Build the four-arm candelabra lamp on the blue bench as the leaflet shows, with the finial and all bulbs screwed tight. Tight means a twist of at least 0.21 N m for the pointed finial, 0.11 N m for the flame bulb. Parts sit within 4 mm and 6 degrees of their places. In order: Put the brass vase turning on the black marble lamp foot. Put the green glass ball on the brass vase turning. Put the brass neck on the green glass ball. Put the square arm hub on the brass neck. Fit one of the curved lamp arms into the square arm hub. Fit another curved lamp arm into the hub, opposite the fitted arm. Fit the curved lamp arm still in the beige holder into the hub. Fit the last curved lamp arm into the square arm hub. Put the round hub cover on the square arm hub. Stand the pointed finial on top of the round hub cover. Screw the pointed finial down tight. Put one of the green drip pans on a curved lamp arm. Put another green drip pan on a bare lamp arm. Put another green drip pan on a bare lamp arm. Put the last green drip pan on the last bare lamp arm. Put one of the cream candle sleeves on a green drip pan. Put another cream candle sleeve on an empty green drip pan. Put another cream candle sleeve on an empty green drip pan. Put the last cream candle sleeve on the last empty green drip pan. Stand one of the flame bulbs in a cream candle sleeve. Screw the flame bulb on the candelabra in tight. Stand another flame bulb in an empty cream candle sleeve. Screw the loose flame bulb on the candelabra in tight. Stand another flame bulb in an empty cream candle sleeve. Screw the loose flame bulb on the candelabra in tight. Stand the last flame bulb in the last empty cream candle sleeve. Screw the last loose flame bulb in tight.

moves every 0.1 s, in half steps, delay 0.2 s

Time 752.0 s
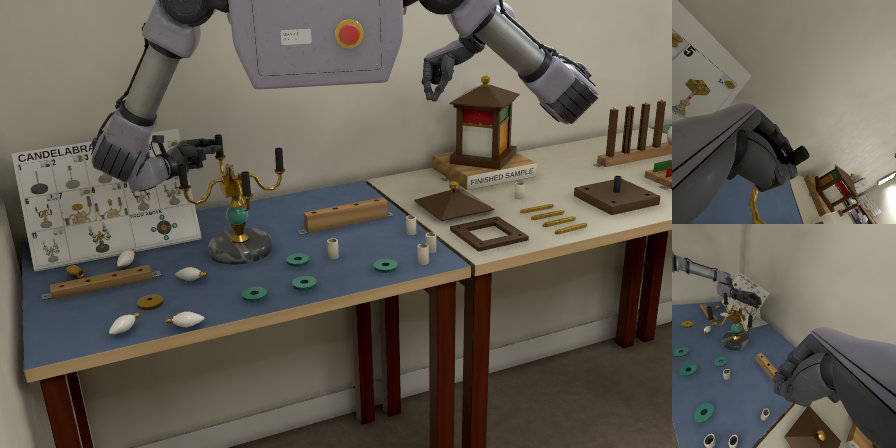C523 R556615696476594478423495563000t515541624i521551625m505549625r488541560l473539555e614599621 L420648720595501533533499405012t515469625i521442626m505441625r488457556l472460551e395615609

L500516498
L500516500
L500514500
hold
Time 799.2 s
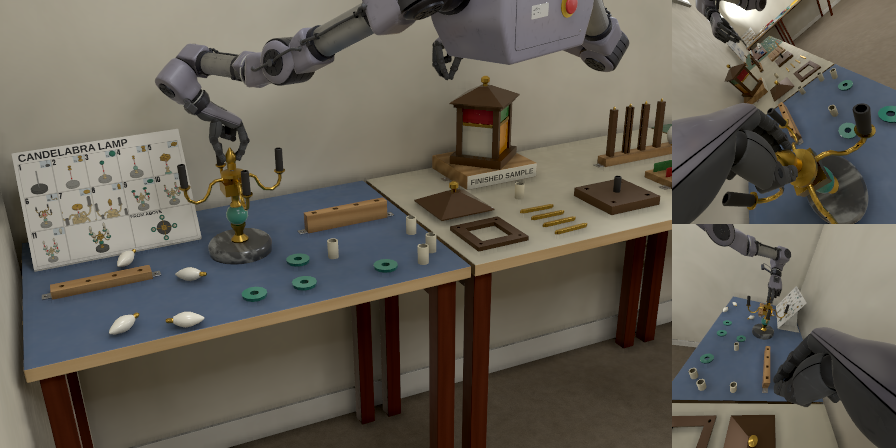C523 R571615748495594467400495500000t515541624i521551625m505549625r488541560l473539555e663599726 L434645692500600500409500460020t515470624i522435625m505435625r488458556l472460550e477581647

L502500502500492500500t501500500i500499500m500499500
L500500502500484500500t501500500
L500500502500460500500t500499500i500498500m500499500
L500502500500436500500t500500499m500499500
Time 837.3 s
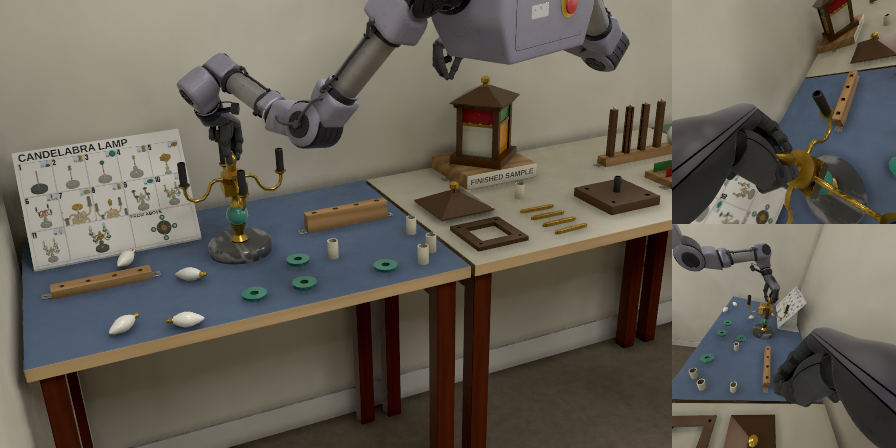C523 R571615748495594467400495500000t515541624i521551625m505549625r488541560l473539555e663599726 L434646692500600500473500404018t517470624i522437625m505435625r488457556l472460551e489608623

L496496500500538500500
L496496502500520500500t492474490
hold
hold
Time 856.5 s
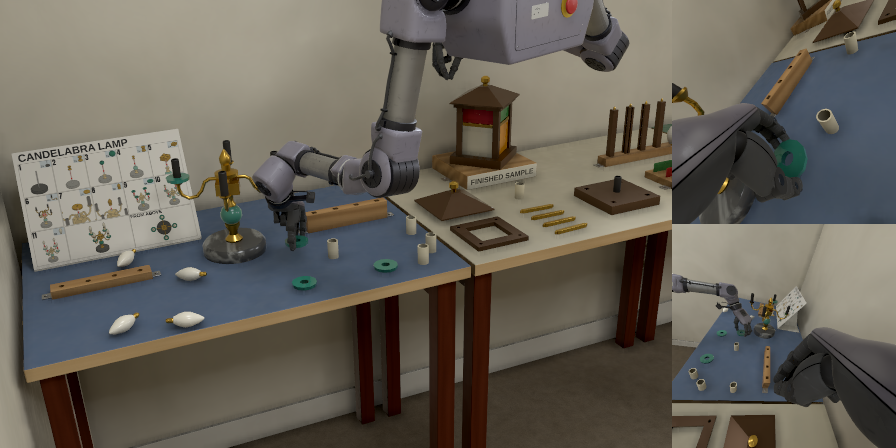C523 R571615748495594467400495500000t515541624i521552625m505549625r488541560l473539555e663599726 L470687671499600500486500401051t515486624i524419625m505421625r488458557l473461552e525626596

L457390493500490498500
L453392492500490500500
L451396490500490500500
L447396490500490498500
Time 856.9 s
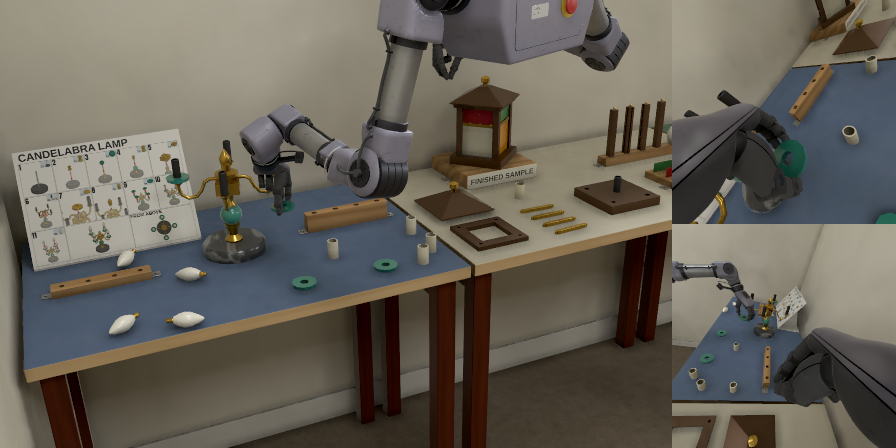C523 R571615748495594467400495500000t515541624i521552625m505549625r488541560l473539555e663599726 L462664670499600500493500400051t515486624i524419626m505421625r488458556l472461551e515623590

L441398489500490498500
L437402489500490500500
L429408487500488500500
L425426486500488500500
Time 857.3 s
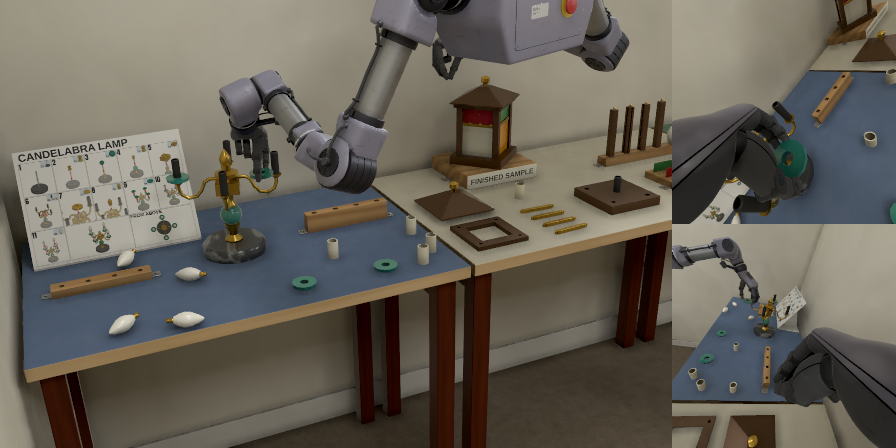C523 R571615748495594467400495500000t515541624i521552625m505549625r488541560l473539555e663599726 L451642667499600500501500400051t515486624i524419626m505421625r488458556l472461551e498615585

L431482485500490500500
L443532488500490500500
L469540494
hold
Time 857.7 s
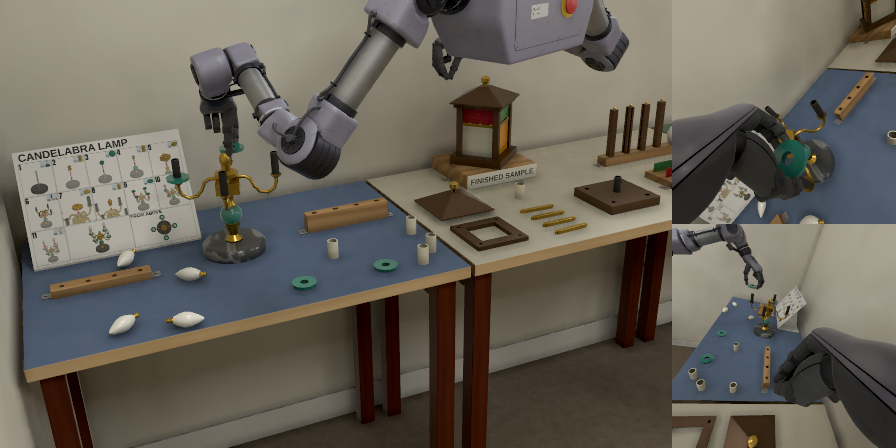C523 R571615748495594467400495500000t515541624i521552625m505549625r488541560l473539555e663599726 L436633664499600500509500400051t515486624i524419626m505421625r488458556l472461551e488608583

L498504500
hold
hold
hold
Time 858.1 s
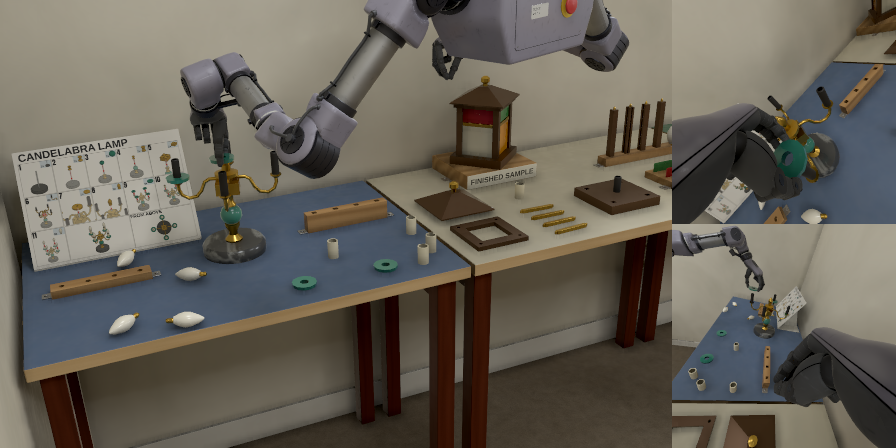C523 R571615748495594467400495500000t515541624i521552625m505549625r488541560l473539555e663599726 L433636664499600500510500401051t515486624i524419626m505421625r488458556l472461551e488608584

L498516498
L496532496500500498500
L496530496
L498514498
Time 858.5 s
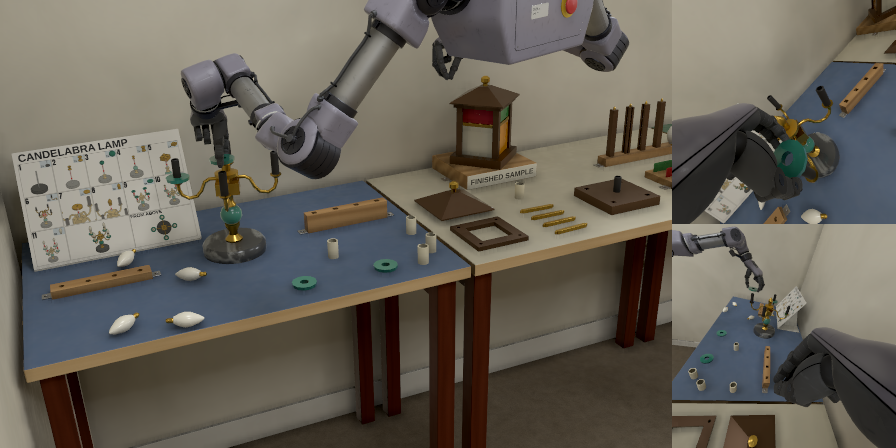C523 R571615748495594467400495500000t515541624i521552625m505549625r488541560l473539555e663599726 L433639664499600500510500401051t515486624i524419626m505421625r488458556l472461551e489609584

L498508500
L500508500
L500508500
L500508500
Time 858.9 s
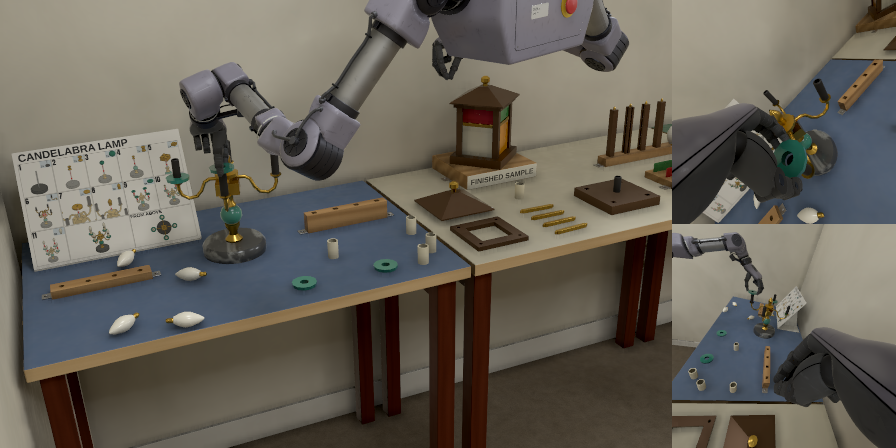C523 R571615748495594467400495500000t515541624i521552625m505549625r488541560l473539555e663599726 L433642663500600500510500401051t515486624i524419626m505421625r488458556l472461551e490610584

L500508500
L500508500
L500510500
L500510500
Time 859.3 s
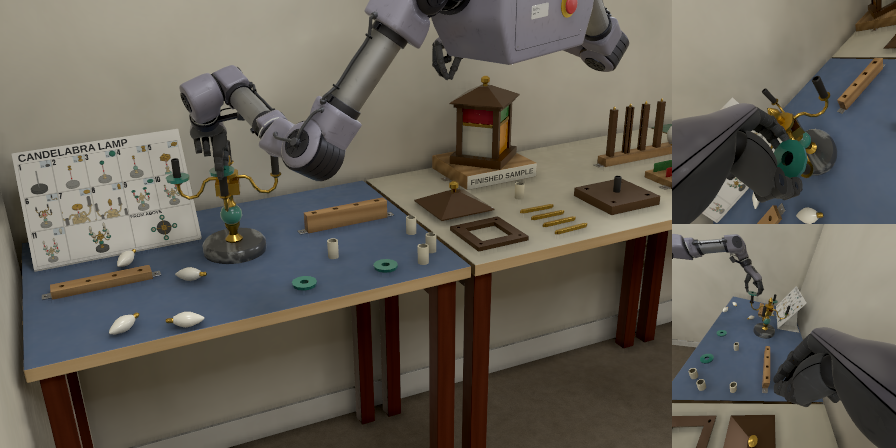C523 R571615748495594467400495500000t515541624i521552625m505549625r488541560l473539555e663599726 L433644663500600500510500401051t515486624i524419626m505421625r488458556l472461551e491610585

hold
hold
L500500500
hold
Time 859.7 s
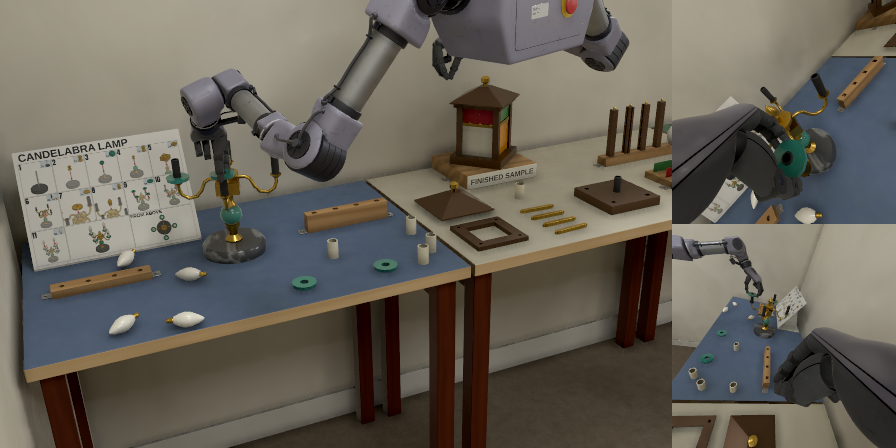C523 R571615748495594467400495500000t515541624i521552625m505549625r488541560l473539555e663599726 L433645663500600500510500401051t515486624i524419626m505421625r488458556l472461551e491611585

L500506500
L500532500502500500500
L502560500
L502556498502500502500
L500530500
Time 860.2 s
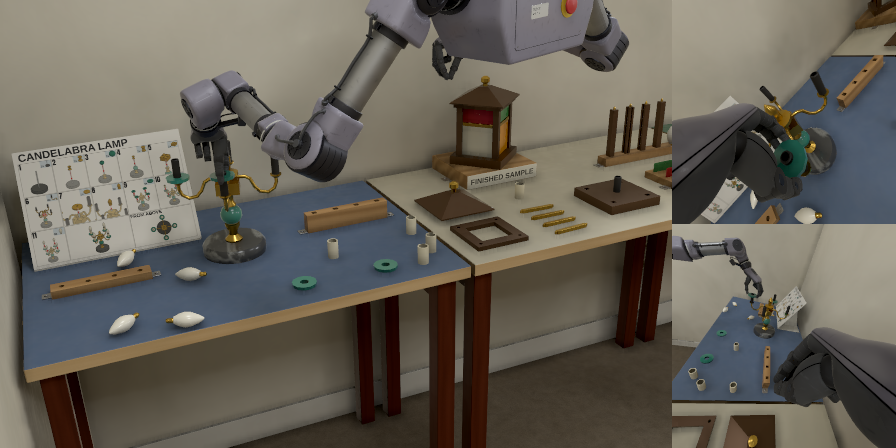C523 R571615748495594467400495500000t515541624i521552625m505549625r488541560l473539555e663599726 L432650663500600500510500401051t515486624i524419626m505421625r488458556l472461551e493612586

L498510500
hold
hold
hold
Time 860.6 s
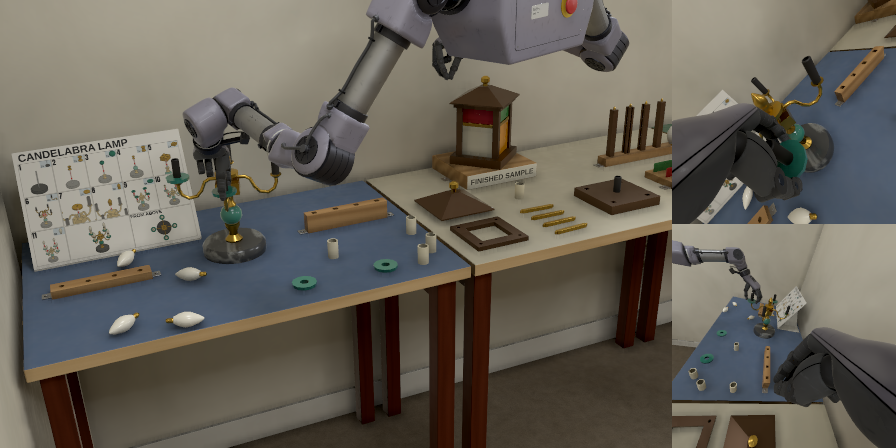C523 R571615748495594467400495500000t515541624i521552625m505549625r488541560l473539555e663599726 L433656663499600501510501401051t515486624i524419626m505421625r488458556l472461551e495613587

hold
Lt500495500i500502500m500504500
Lt500501500i500501500m500501500
Li500499500m500499500
L500500500500498500500
Lt501500500i500498500m500499500
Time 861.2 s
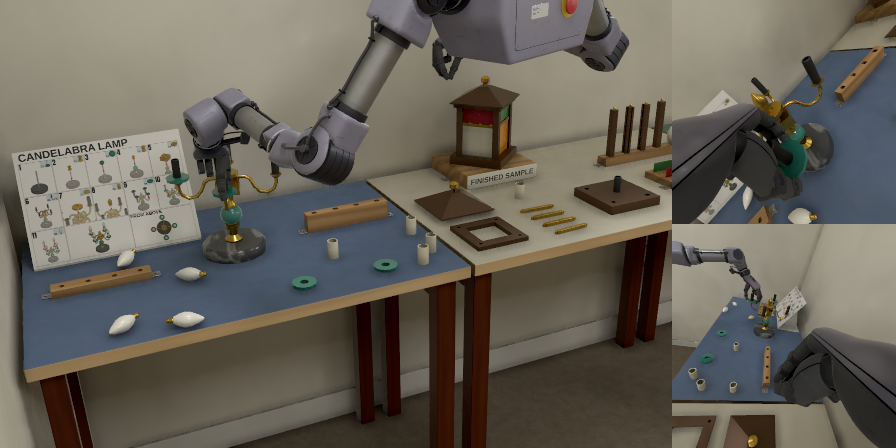C523 R571615748495594467400495500000t515541624i521552625m505549625r488541560l473539555e663599726 L433656663499600501510501401053t515487624i524419626m505421626r488458556l472461551e495613587

L502494500500500500500t500501500i500498500m500499500
L508460495t500505500i500495500m500494500r500500501
L521430488500496500500t500506500i501495500m500493500r500502505l500501504
L548454474500494498500r500501505
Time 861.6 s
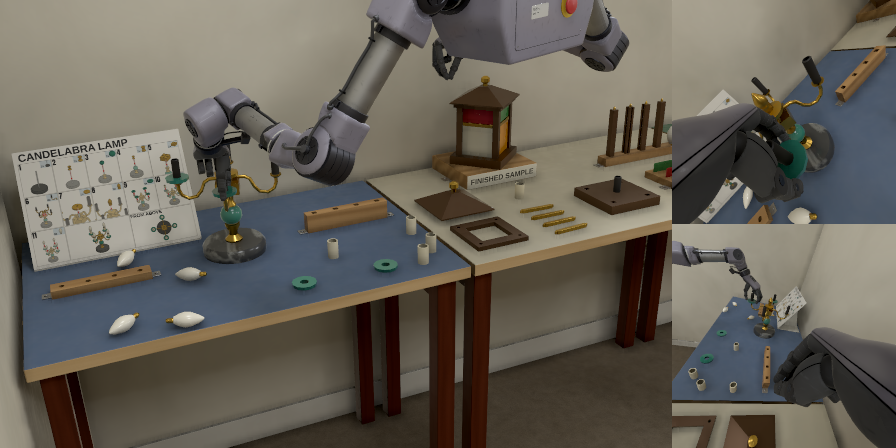C523 R571615748495594467400495500000t515541624i521552625m505549625r488541560l473539555e663599726 L433655663499600501511501401056t515488624i524417626m505419626r488458556l472461551e494613585

L575500462500492498500r500501505l500501505
L587542457500492498500r500501506l500501504
L583556457500492500500l500501504
L579566462500492500500
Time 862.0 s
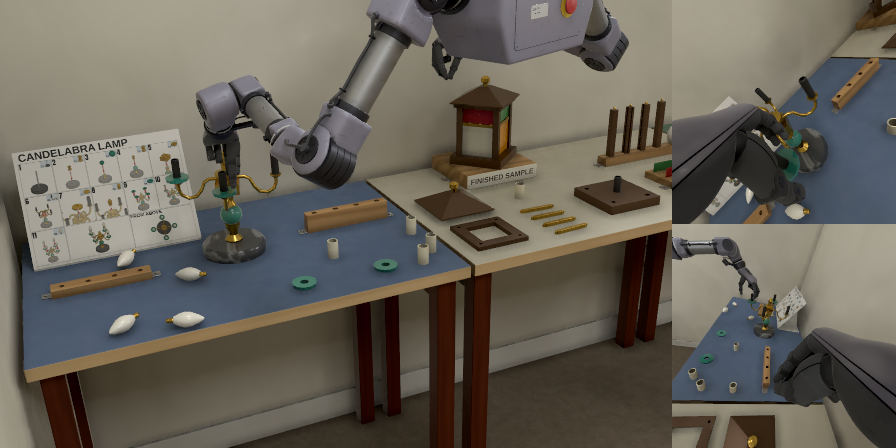C523 R571615748495594467400495500000t515541624i521552625m505549625r488541560l473539555e663599726 L444649657499600501515501401066t515494624i524413626m505412626r489459561l473462556e501611570

L573570464498492498500
L571576464498492498500r500500501
L566576467500492500500
L564582467500492500500
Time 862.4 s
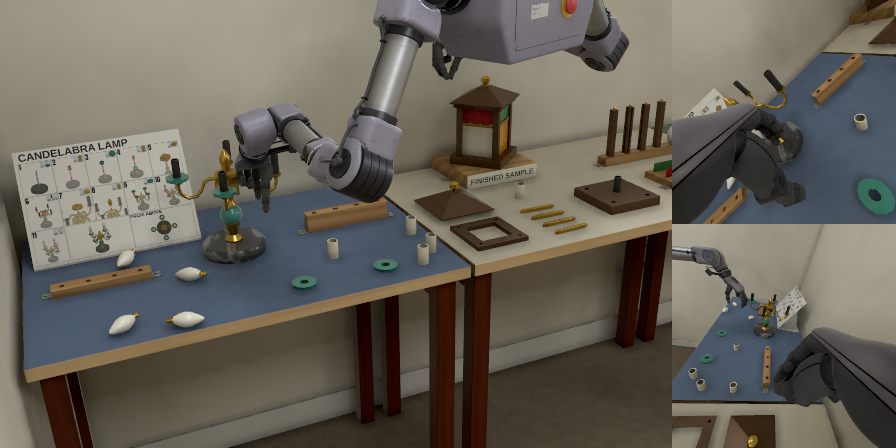C523 R571615748495594467400495500000t515541624i521552625m505549625r488541560l473539555e663599726 L461663649500600500521500402067t515494624i524413626m505412626r489460565l473463559e518615563

L558586471500492500500
L546594476498492500500
L537592481498492500500
L521560490
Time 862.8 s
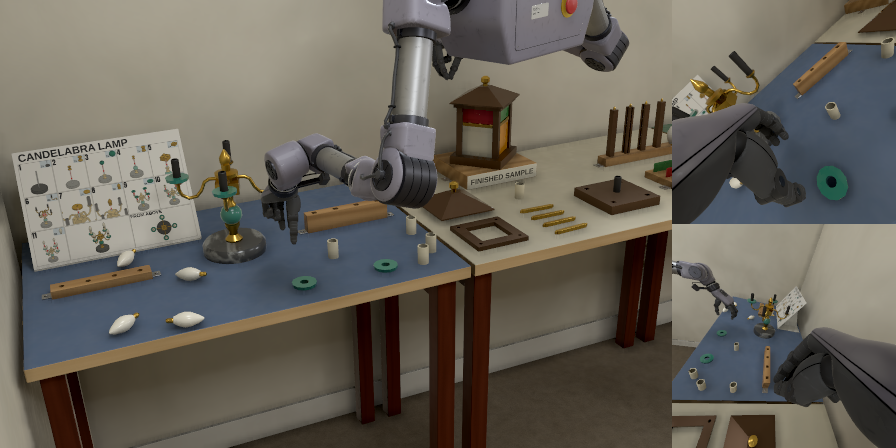C523 R571615748495594467400495500000t515541624i521552625m505549625r488541560l473539555e663599726 L474683642500600500528500404067t515494624i524413626m505412626r489460566l473463559e536618563

L508522495
L498502500
hold
hold
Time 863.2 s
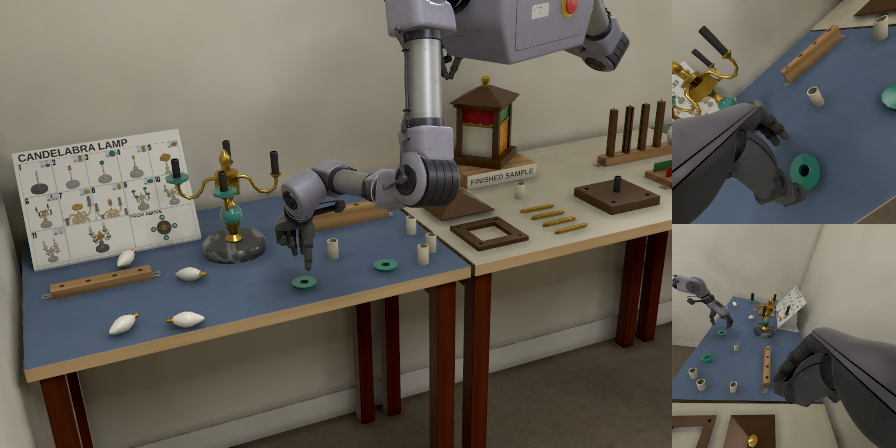C523 R571615748495594467400495500000t515541624i521552625m505549625r488541560l473539555e663599726 L477690641500600499530500405067t515494624i524413626m505412626r489460566l473463559e540619565

hold
L498532500502500500500
L498564500
L500568502
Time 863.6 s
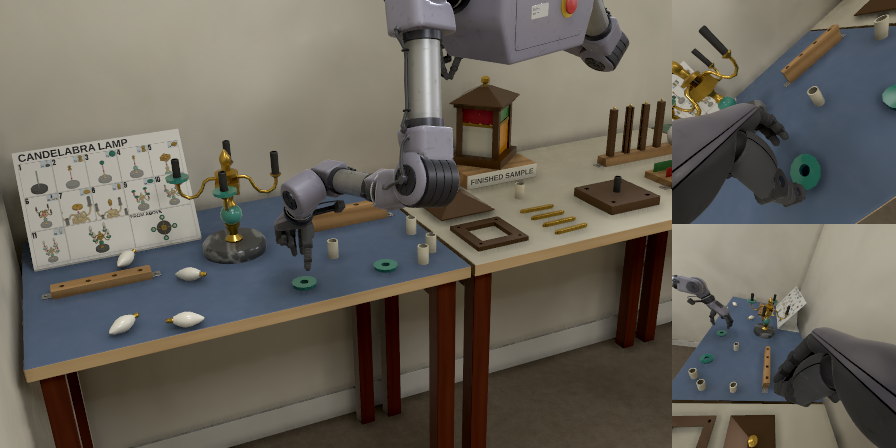C523 R571615748495594467400495500000t515541624i521552625m505549625r488541560l473539555e663599726 L477691641500600499530500405067t515494624i524413626m505412626r489460566l473463559e540620566

L500548502
L500532500
L500520498500500500500
L500510500
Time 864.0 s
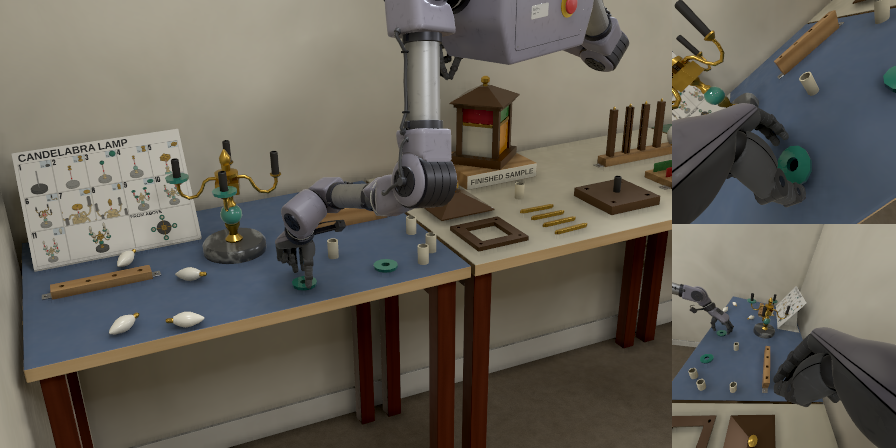C523 R571615748495594467400495500000t515541624i521552625m505549625r488541560l473539555e663599726 L477704641500600500530500405067t515494624i524413626m505412626r489460566l473463559e539622572

hold
hold
hold
Lt500497500i500503500m500504500
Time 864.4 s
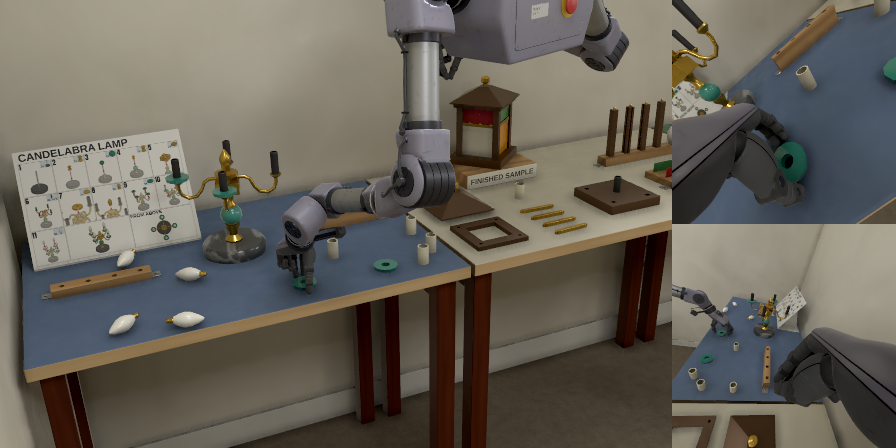C523 R571615748495594467400495500000t515541624i521552625m505549625r488541560l473539555e663599726 L477705641500600500530500405066t515494624i524413626m505413626r489460566l473463559e539622572

Lt500493500i499506500m500507500
L500502500t500490500i499509500m500510500
Lt500489500i499511500m500511500
Lt500496500i500505500m500505500
Lt500498500i500500499m500501500
Lt501493499i500501499m500502499r500500498l500500499
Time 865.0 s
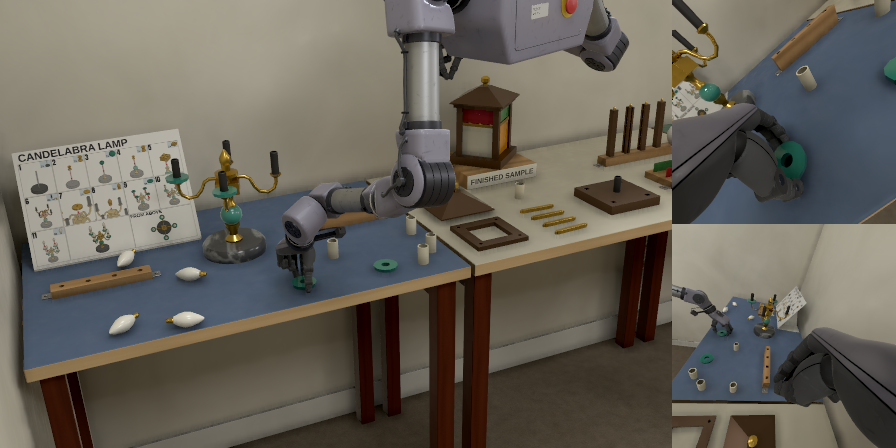C523 R571615748495594467400495500000t515541624i521552625m505549625r488541560l473539555e663599726 L477705642500600501530501405052t515488625i523421626m505421626r489460566l473463559e539622572

L502502498t501489499i500503500m500504499r500500497l500500497
Li500504500
Lt500490499i500506500m500507499r500500497
Lr500500497l500500498
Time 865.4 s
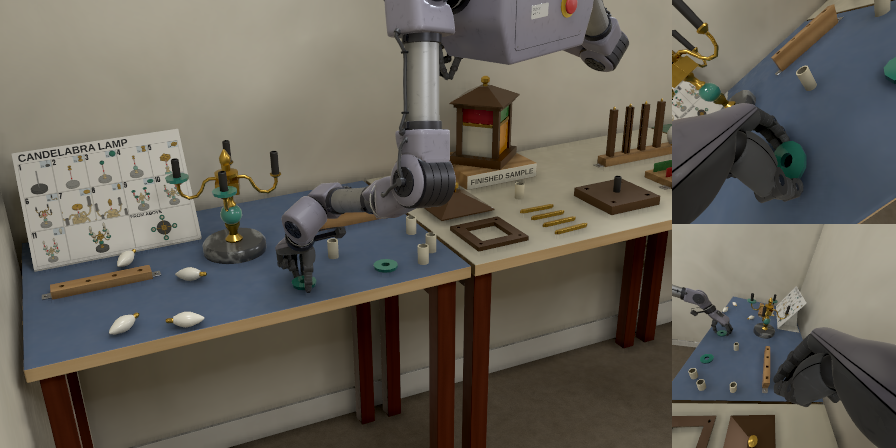C523 R571615748495594467400495500000t515541624i521552625m505549625r488541560l473539555e663599726 L477705641500600500530500405051t515487624i523420625m505420625r489460564l473463558e539622572

hold
Lt501490499r500500497l500500498
L498478498
L492434499500502500500r500499497l500499498
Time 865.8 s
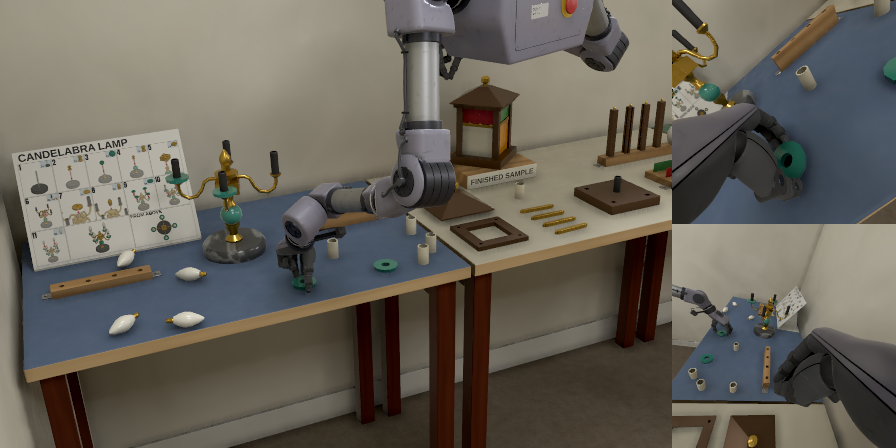C523 R571615748495594467400495500000t515541624i521552625m505549625r488541560l473539555e663599726 L477705641500600500530500405051t515487624i523421625m505421625r489460561l473463555e539622572

L476404502500504500500
L454398506500506500500
L436404507500506500500t500489499r500499498l500499498
L428408508500506500500
